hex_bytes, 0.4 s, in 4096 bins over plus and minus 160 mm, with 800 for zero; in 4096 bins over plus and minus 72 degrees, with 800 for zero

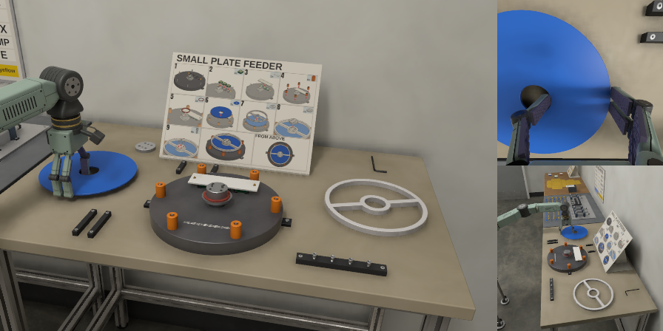R -398 567 998, -1 100 0, -17 0 -99, 96. Base. Camera 589, 2 45 89, 100 -4 0

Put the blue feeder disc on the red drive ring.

82380E78C8008008003FB800800800
